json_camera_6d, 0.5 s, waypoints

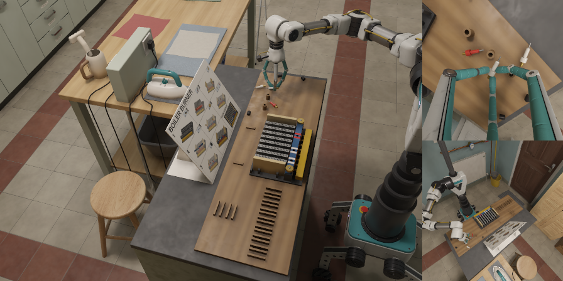R 287 -242 1724, 8 74 67, 10 -67 74, 14, tips 0 -14 199, 11 7 199, -11 7 198. Base. Camera 1202, -7 -67 -74
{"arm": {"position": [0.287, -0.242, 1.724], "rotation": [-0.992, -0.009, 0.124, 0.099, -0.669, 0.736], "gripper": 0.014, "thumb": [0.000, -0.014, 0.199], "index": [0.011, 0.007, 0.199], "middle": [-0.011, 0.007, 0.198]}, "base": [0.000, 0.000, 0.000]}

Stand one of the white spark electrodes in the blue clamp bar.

{"arm": {"position": [0.307, -0.228, 1.709], "rotation": [-0.809, 0.497, -0.313, -0.568, -0.524, 0.635], "gripper": 0.000, "thumb": [0.000, -0.008, 0.197], "index": [0.011, 0.004, 0.198], "middle": [-0.008, 0.001, 0.196]}, "base": [0.000, 0.000, 0.000]}
